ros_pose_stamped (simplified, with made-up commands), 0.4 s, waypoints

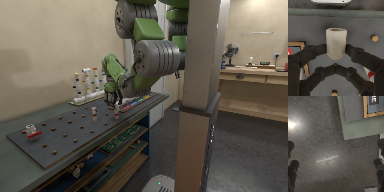R 262 -543 185, 0 0 -100, 99 -16 0, 126, tips 18 -74 147, 18 74 147, -18 74 147, -18 -74 147. L 364 51 94, 1 0 -100, 0 100 0, 22, tips 18 18 146, 18 -19 145, -18 -5 141, -18 5 141. Base. Camera -234 632 417, 52 -79 -31, -84 -54 -2
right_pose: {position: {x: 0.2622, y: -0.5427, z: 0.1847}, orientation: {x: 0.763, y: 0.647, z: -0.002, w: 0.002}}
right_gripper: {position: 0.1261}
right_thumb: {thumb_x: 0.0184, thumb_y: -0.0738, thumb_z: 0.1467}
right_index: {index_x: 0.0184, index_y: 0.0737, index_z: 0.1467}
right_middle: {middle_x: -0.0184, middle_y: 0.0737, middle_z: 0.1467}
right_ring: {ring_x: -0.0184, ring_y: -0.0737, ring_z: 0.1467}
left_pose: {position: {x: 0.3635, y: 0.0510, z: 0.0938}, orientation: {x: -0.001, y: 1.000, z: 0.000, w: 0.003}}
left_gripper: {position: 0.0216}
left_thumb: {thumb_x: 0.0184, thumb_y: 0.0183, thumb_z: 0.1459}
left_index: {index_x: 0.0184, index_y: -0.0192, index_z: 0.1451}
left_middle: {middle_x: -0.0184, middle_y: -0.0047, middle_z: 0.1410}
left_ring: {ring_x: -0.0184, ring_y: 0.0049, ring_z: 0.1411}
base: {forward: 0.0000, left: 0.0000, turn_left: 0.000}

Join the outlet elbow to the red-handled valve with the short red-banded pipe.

right_pose: {position: {x: 0.2621, y: -0.5425, z: 0.1847}, orientation: {x: 0.763, y: 0.647, z: -0.002, w: 0.002}}
right_index: {index_x: 0.0184, index_y: 0.0736, index_z: 0.1467}
right_middle: {middle_x: -0.0184, middle_y: 0.0736, middle_z: 0.1467}
left_pose: {position: {x: 0.3628, y: 0.0514, z: 0.0826}, orientation: {x: -0.001, y: 1.000, z: 0.000, w: 0.003}}
left_gripper: {position: 0.0062}
left_thumb: {thumb_x: 0.0184, thumb_y: -0.0118, thumb_z: 0.1308}
left_index: {index_x: 0.0184, index_y: 0.0219, index_z: 0.1220}
left_middle: {middle_x: -0.0184, middle_y: 0.0193, middle_z: 0.1249}
left_ring: {ring_x: -0.0184, ring_y: -0.0202, ring_z: 0.1249}
base: {forward: -0.0001, left: 0.0000, turn_left: 0.000}
